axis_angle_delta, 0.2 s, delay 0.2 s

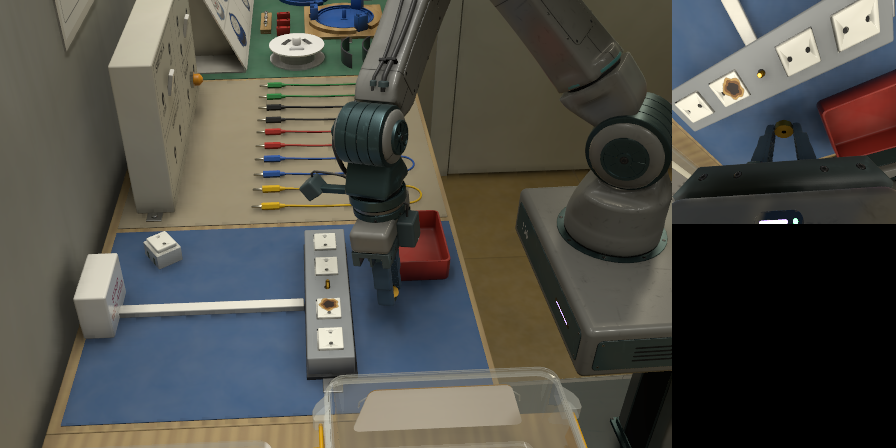R 433 180 39, -12 8 -99, -37 -93 -3, 25. Base. Camera 552 948 718, -5 -80 -60, -100 7 -1

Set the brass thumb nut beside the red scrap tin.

position: -0.1 -0.1 -1.8; rotation: 0.25 0.93 -0.26 13.9; gripper: 0.0
base: 0.0 0.0 0.0
